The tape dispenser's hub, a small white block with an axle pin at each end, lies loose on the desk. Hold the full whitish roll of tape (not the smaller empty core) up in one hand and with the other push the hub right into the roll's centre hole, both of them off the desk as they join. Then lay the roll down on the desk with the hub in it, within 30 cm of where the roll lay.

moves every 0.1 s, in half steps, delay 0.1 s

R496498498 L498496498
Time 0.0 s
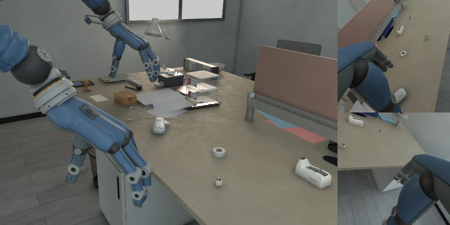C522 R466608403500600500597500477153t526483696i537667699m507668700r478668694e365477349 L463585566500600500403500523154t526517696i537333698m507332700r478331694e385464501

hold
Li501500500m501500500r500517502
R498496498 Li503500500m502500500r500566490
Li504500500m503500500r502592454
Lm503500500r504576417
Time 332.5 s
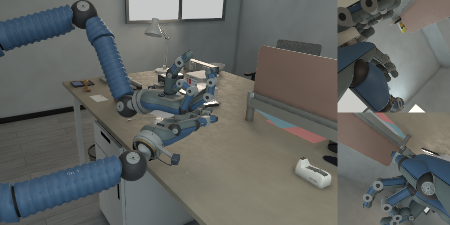C522 R519570476529416545544554572045t592665619i546729655m508745662r470732655e381609380 L524554477541412477425453547064t526470698i542381700m511380699r482436606e415522558

L505552524
R498456500501496514500
Rm500495506r499494506
hold
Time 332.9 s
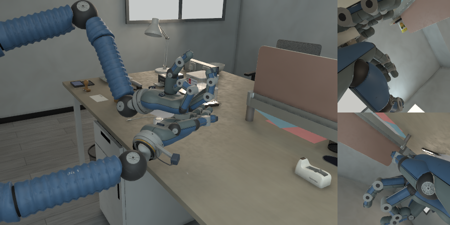C522 R519570477529416545545554572046t592665619i546729655m508746661r470732655e381609381 L524554478541412478426453548064t526470698i542381700m511380699r482436606e415523559

Rm500494506
hold
Rm500495506r500495505 L505552520
Rm500495506
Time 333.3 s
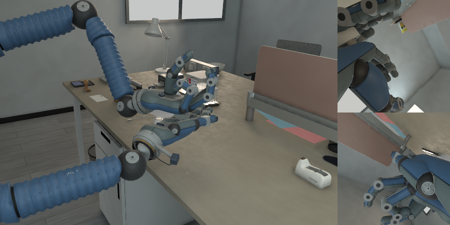C522 R519570476529416545545554571045t592665619i546729655m508744663r469730656e381610380 L524554478542412478426453548064t526470698i542381700m511380699r482436606e415523559

Rr500497505
Rm500495506
Rr500496506
Rr500495506
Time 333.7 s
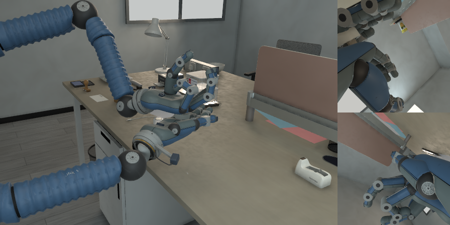C522 R519570476529416545545554571045t592665619i546729655m508744663r469733654e381610380 L524554478542412478426453548064t526470698i542381700m511380699r482436606e415523559

Rr500494507
hold
Rr500496505
hold
Rr500496505
Rr500496505
hold
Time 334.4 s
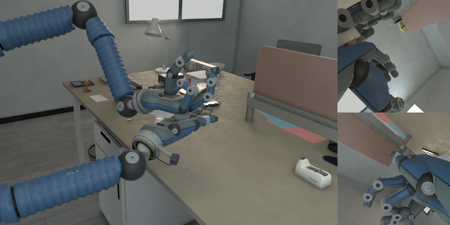C522 R519570476529416545545554572045t592665619i546729655m508744663r469734653e381610380 L524554478542412478426453548064t526470698i542381700m511380699r482436606e415523559

Rr501495505 L505552520511502479500
R498456500m501496505 L505552522513502477500
R498456500499494514500r501493506 L505552524
R496456498r500493507 L505552524513502477500
Rr500492508 L507552524515502475500
